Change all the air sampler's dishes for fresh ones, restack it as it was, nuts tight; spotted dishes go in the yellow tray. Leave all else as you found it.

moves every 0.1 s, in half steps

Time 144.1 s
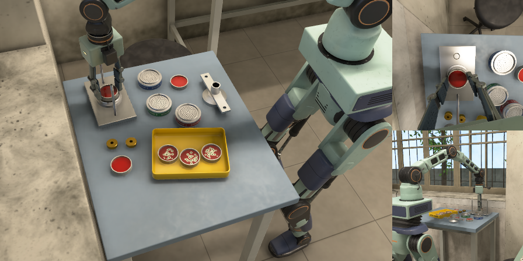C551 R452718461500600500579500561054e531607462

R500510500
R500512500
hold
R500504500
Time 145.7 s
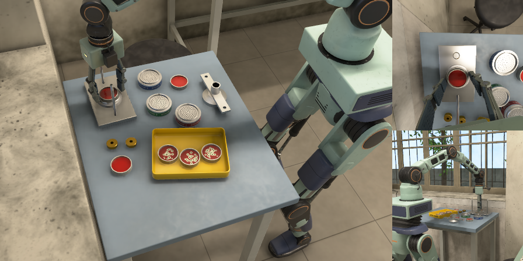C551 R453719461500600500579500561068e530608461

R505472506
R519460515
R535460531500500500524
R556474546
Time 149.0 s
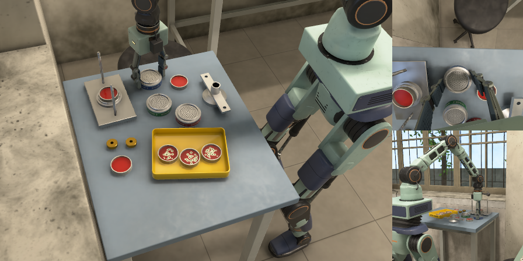C551 R480725484500600500579500561075e539591472

hold
hold
hold
hold
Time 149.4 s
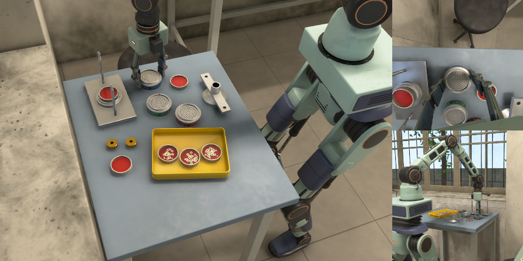C551 R480725484500600500579500561072e539591472

R500486500
R496470498
R485454489
R470444475
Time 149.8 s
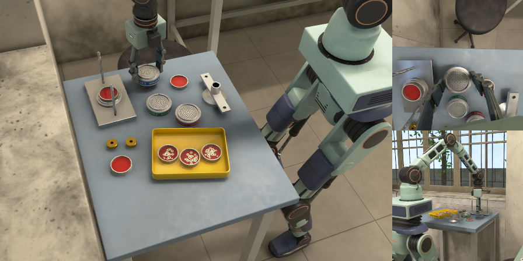C551 R478718482500600500579500561072e541588472

R450446458
R435454448
R426466440
R426478440
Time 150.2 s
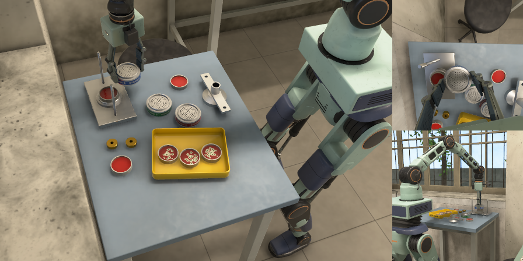C551 R466709472500600500579499561072e539591466

R429498443
R435518448
R461536468
R485540486
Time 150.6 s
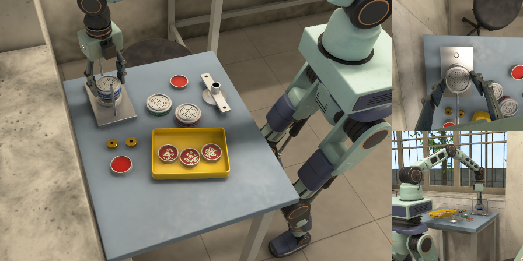C551 R453714461501600501579499561072e532605461

R497528500
R498514501
R500504500
hold
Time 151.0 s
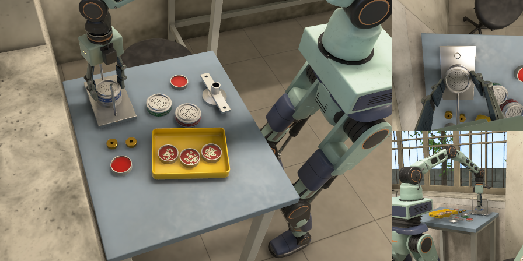C551 R452717461500600500579500561072e531607461

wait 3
R500502500
R500506500
R500508500
R500510500
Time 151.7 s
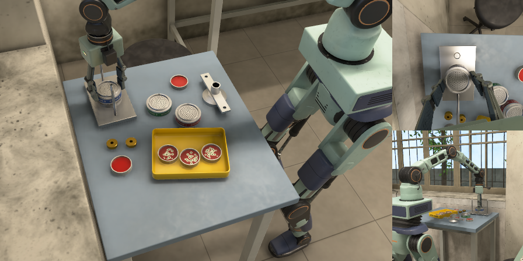C551 R452718461500600500579500561072e531607461

R500510500
R500510500
R500506500
hold
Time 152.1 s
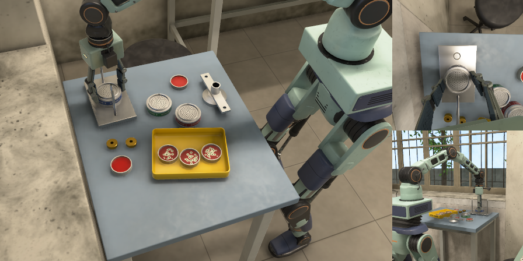C551 R452720461500600500579500561072e530608461

hold
R500502500500502500517
hold
hold
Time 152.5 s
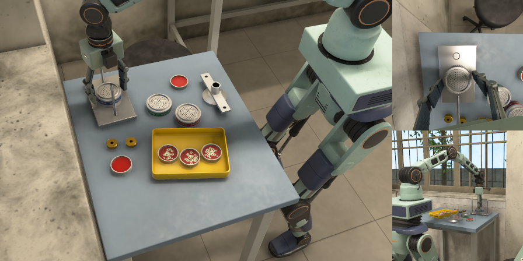C551 R452720461500600500580500560090e530609461

hold
R500492500
R500478500
R500456500
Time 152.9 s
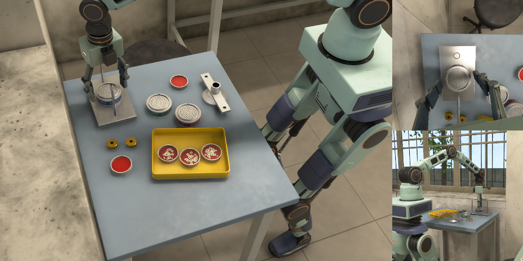C551 R452718461500600500580500560090e531607461

R501434502
R500414500
R502400499
R505404482499500498481
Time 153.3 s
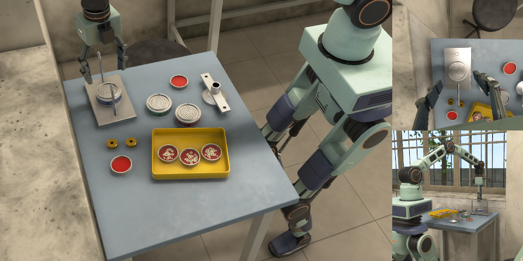C551 R452697461499600500580500560089e535598461

R512420453
R518446423
R522478406
R525500398
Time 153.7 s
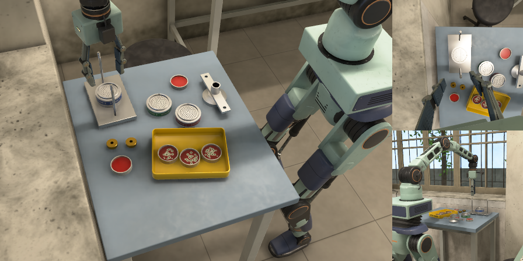C551 R457688444500600500580500560071e540592455

R525510398
R525512395
R527512397
R525516398
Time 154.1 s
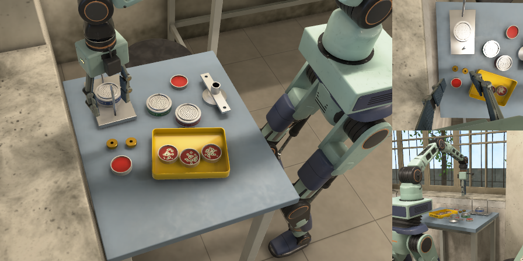C551 R462690424500600500580500560071e543593444

R523524402
R521542412
R517568432
R508588458
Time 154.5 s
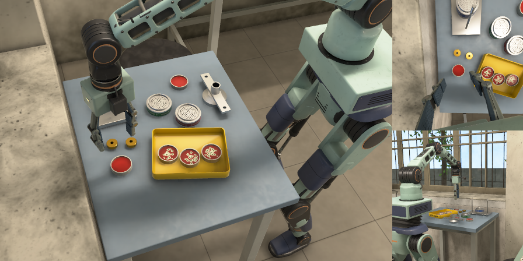C551 R466702404500600500580499560071e543599434

R504598483
R502590496
R500570500
R500544500
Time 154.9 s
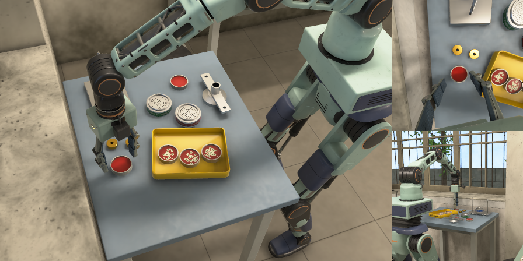C551 R467718403501600500580499560071e539609431

R500524500
R500510500
hold
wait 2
R501500502
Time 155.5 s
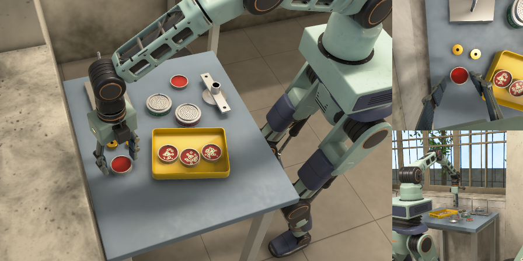C551 R467722403500600500580500560071e539611431

R501502504
R502504506
R502506506
R504506505
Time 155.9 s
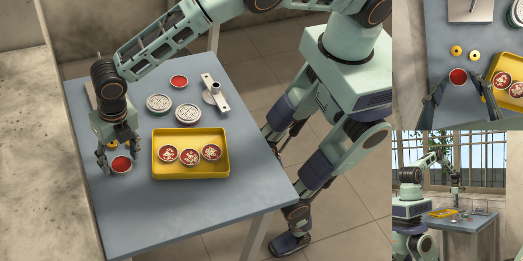C551 R467723404500600500580500560071e539610431

R503508503
R500510500
R500512500
R500510500
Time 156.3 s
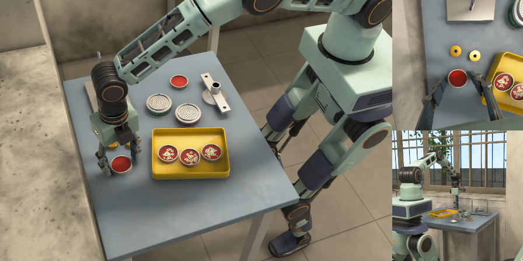C551 R467725404500600500580500560071e538611431

hold
hold
R500498500500500500481
hold
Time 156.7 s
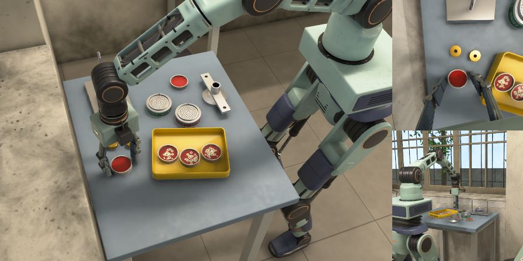C551 R467725404500600500580500560064e538611431

R500500500
hold
hold
hold
R500486500
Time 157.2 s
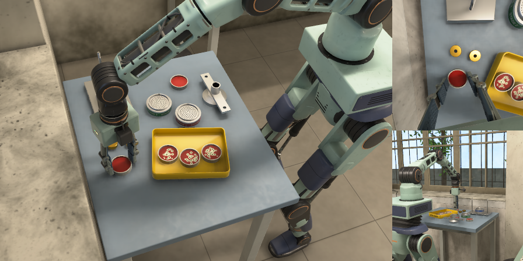C551 R468725404501600500580500560054e538611431

R500468500
R500442500
R501422502
R500406503
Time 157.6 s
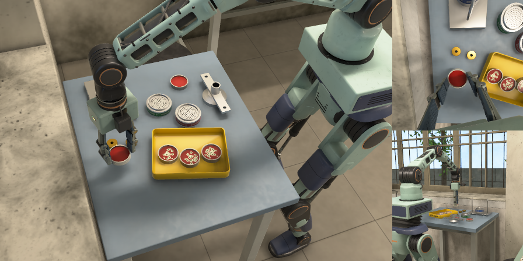C551 R467711404500600500580500560054e541604432

R498402510
R489408533
R483420560
R477440584
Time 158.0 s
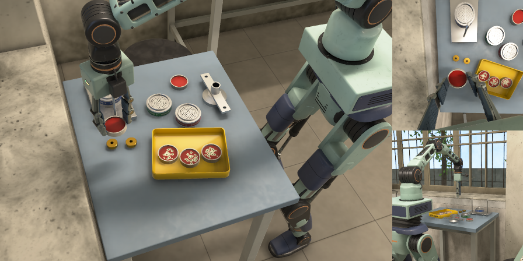C551 R465692413500600500580500560054e544595438

R475460593
R472470599
R475474599
R474474600
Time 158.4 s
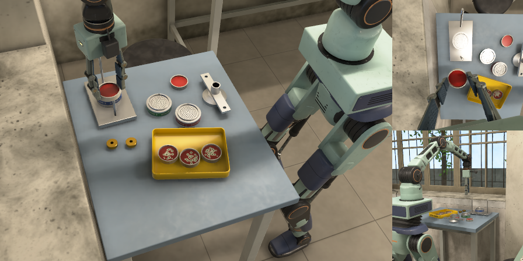C551 R460686432500600499580500560054e543591448

R472476599
R471486600
R475502596
R481538575
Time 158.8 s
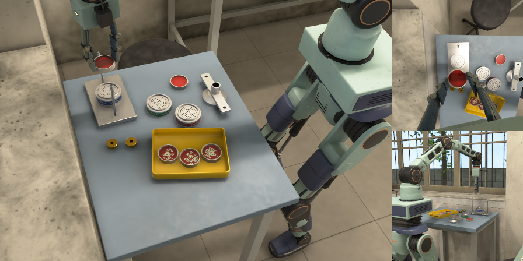C551 R454684456500600499580500560054e539592458

R485572550
R493596525
R498598507
R502580499
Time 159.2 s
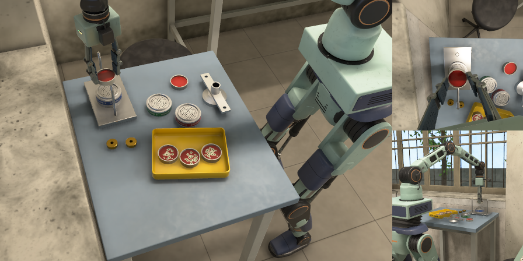C551 R452704461501600499580500560054e534600461

R500560497501500502500
R499534498
R500516500
R500502500
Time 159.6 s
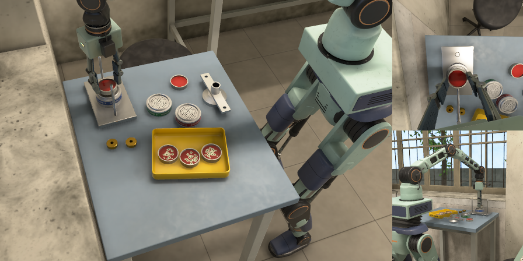C551 R452710461500600500580500560054e532604461

hold
R500500500
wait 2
R500502500
R501506502
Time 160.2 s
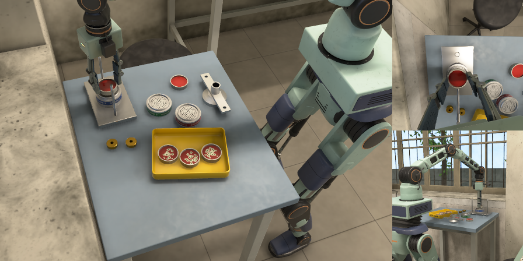C551 R452711461500600500580500560054e532604461

R501510502
R500510500
R500510500
R500510500
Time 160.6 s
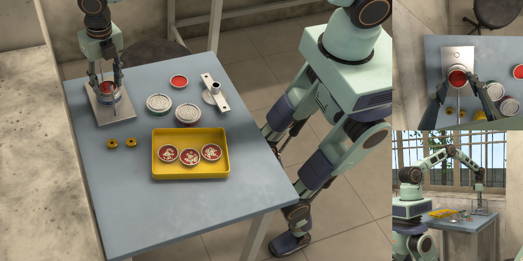C551 R452713461500600500580500560054e532605461

R500508500
hold
hold
R500502500500500500514
hold
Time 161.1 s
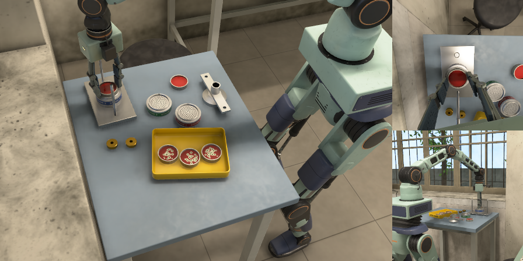C551 R452714461500600500580500560055e531605461

hold
hold
R500496500
R500486500
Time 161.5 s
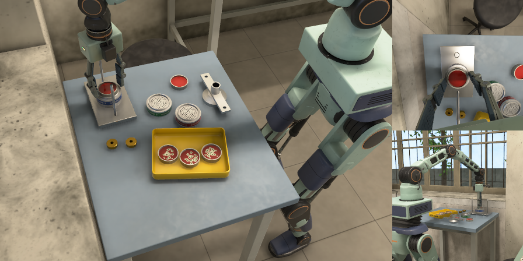C551 R452714461500600500580500560068e531605461

R500472500
R501450502
R501430502
R506412500
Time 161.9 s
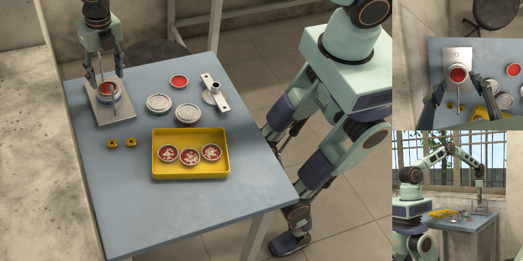C551 R453703461500600500580500560068e534600461

R514408498500500500524
R544426496e544432504
R574454494
R591482492
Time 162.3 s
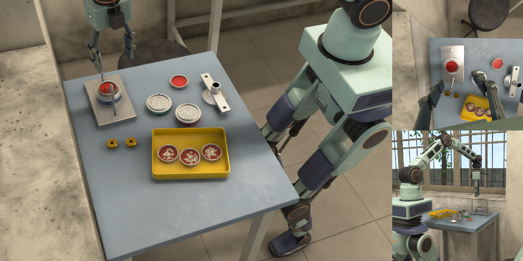C551 R462688460499600500580501560088e544585461

R596506491
R593528491
R588542492
R571562493
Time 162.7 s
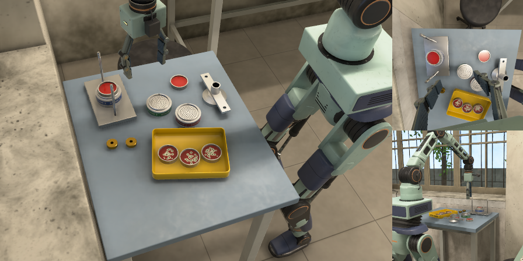C551 R482692458499600500580501560092e556574460

R550580496
R524592497
R509594498
R500574500
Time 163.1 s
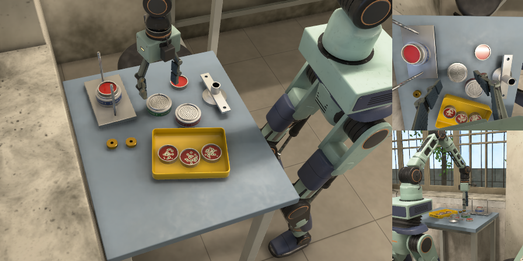C551 R489711458500600500580500560092e551579458

R500552500
R500530500
R499514498
hold
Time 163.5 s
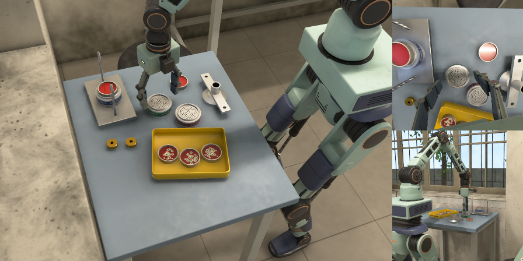C551 R489719458500600500580500560092e547583458

R500500500
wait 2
R500502500
R498504501
R497508500500498500500
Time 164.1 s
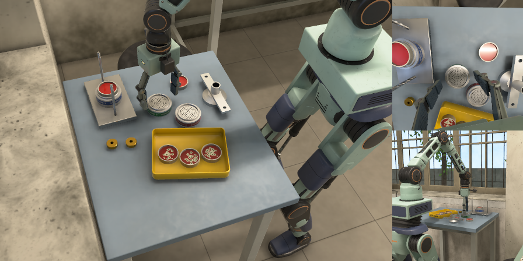C551 R489720458500600500580500560092e546583458

R499510498
R500512500
R501512502
R500512500
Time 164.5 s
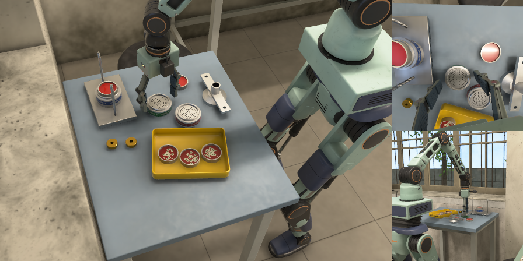C551 R489722458500600500579500561092e545585458

R500512500
R500510500
R500510500
R500510500
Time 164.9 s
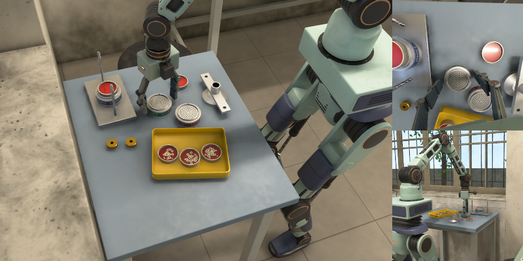C551 R489725458500600500579500561092e544586458

hold
hold
R500498500500500500472
hold
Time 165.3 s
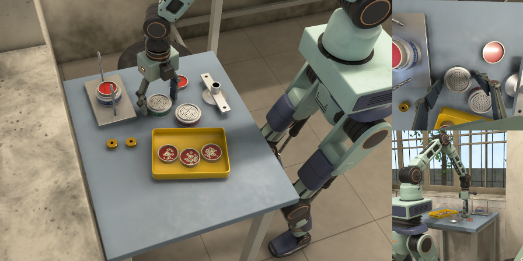C551 R489725458500600500579500561090e544586458

R500500500
hold
hold
hold
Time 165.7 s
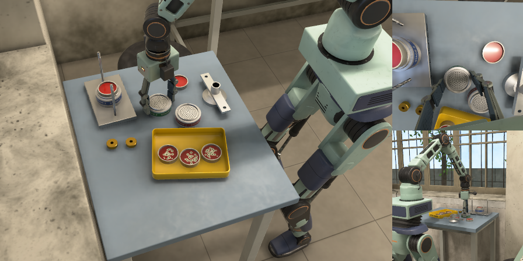C551 R489725458500600500579500561073e544586458

hold
hold
R500486500
R500468500
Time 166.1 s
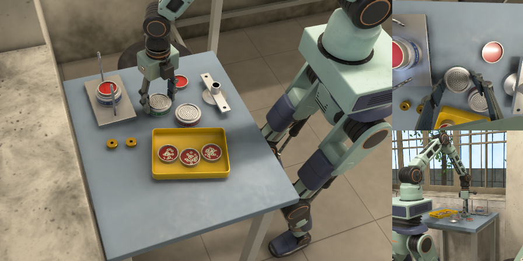C551 R489723458500600500579500561072e544586458

R501444502
R500424500
R493406501
R484400500
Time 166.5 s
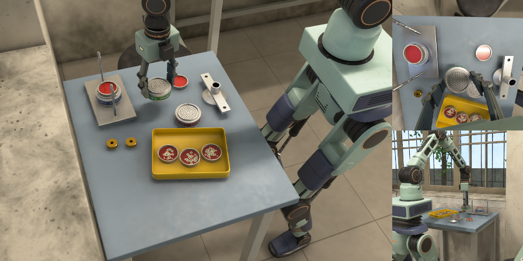C551 R488706458500600500579500561072e552577458

R463406503
R439420506
R417436509
R410452510
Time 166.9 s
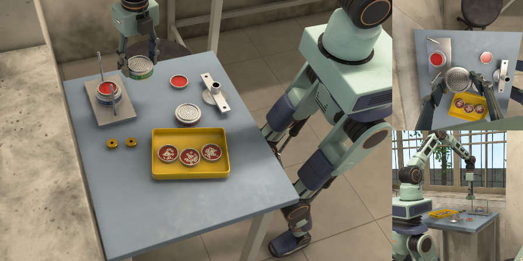C551 R474689459501600500579499561072e552577460

R403464511
R404478509
R419518507
R437558504
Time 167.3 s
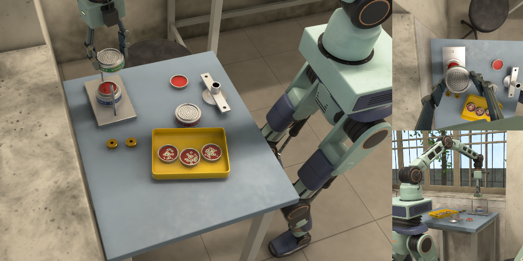C551 R455689461501600500579499561072e540591461

R466588501
R489596499
R500580500
R502556499
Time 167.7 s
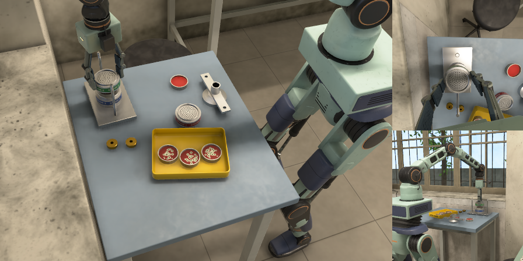C551 R452708461500600500579500561072e533602461

R500532500
R500516500
R500504500
R500500500
hold
